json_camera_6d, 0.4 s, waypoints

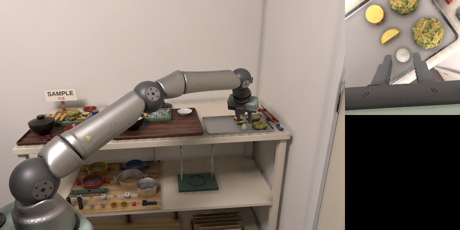R 301 17 1168, 25 66 71, 89 14 -44, 36. Base. Camera 1333, -4 -93 -37
{"arm": {"position": [0.301, 0.017, 1.168], "rotation": [0.387, -0.736, 0.556, 0.889, 0.136, -0.438], "gripper": 0.036}, "base": [0.000, 0.000, 0.000]}

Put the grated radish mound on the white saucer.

{"arm": {"position": [0.308, 0.040, 1.189], "rotation": [0.385, -0.741, 0.550, 0.889, 0.139, -0.436], "gripper": 0.033}, "base": [0.000, 0.000, 0.000]}
